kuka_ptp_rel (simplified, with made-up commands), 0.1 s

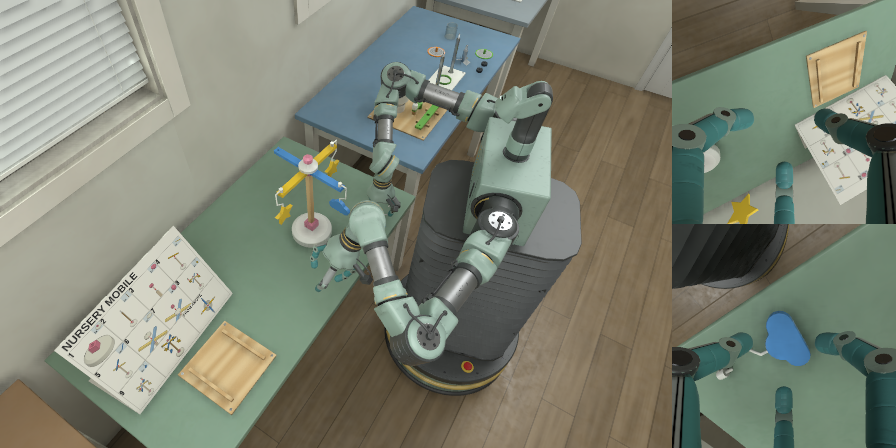R joints 99 15 -119 119 -117 73 -108, 373 -37 51, 0 0 -100, 98 21 0, 64, tips 0 -40 146, 35 20 146, -35 20 146. L joints 92 73 -68 128 -147 131 89, 431 398 280, 38 18 -91, 2 98 20, 63, tips 0 40 147, 34 -20 147, -34 -19 147. Torso joints 277. Base. Camera 229 988 1298, 17 -59 -79, -96 -28 0

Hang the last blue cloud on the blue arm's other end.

R: PTP_REL {A1 -0.17, A2 0.00, A3 -0.13, A4 -0.13, A5 -0.15, A6 -0.10, A7 -0.01}
